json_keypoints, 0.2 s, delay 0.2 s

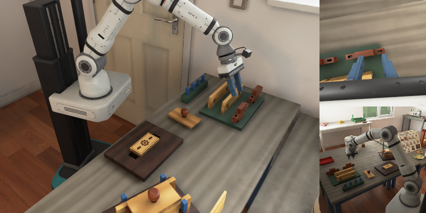R 721 3 161, 41 -18 -89, -39 -92 0, 37. Base. Camera 737 -940 723, -28 76 -58, 94 34 0
{"arm": {"points": [671.5, 24.3, 268.6, 732.2, 29.3, 161.3, 710.1, -23.2, 161.6]}, "base": [0.0, 0.0, 0.000]}

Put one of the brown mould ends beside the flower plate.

{"arm": {"points": [684.5, -12.3, 260.8, 732.5, 22.9, 152.8, 740.5, -33.4, 152.9]}}
